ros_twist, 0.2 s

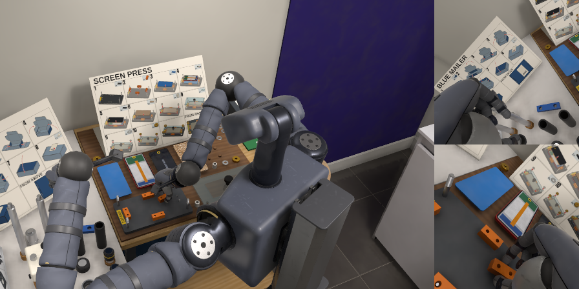R 416 -12 39, 0 0 -100, 98 -19 0, 8, tips 15 32 124, 15 65 126, 6 44 74, -10 40 66, -21 39 60. L 400 310 321, -1 0 -100, -97 25 0, 14, tips 15 -27 124, 15 -67 125, 6 -43 74, -10 -40 66, -21 -39 60. Base. Camera -383 739 1311, 46 -57 -68, -73 -67 7

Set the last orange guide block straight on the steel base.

right_twist: {linear: {x: 0.000, y: -0.001, z: 0.003}, angular: {x: 0.00, y: 0.00, z: 0.00}}
right_gripper: {position: 0.001}
right_thumb: {thumb_x: 0.000, thumb_y: 0.011, thumb_z: 0.000}
right_index: {index_x: 0.005, index_y: -0.014, index_z: 0.001}
right_middle: {middle_x: 0.000, middle_y: 0.000, middle_z: 0.000}
right_ring: {ring_x: 0.000, ring_y: 0.000, ring_z: 0.000}
right_little: {little_x: 0.000, little_y: 0.000, little_z: 0.000}
left_twist: {linear: {x: 0.000, y: 0.000, z: 0.000}, angular: {x: 0.00, y: 0.00, z: 0.00}}
left_gripper: {position: 0.014}
left_thumb: {thumb_x: 0.000, thumb_y: 0.000, thumb_z: 0.000}
left_index: {index_x: 0.000, index_y: 0.000, index_z: 0.000}
left_middle: {middle_x: 0.000, middle_y: 0.000, middle_z: 0.000}
left_ring: {ring_x: 0.000, ring_y: 0.000, ring_z: 0.000}
left_little: {little_x: 0.000, little_y: 0.000, little_z: 0.000}
cmd_vel: {linear: {x: 0.000, y: 0.000}, angular: {z: 0.00}}
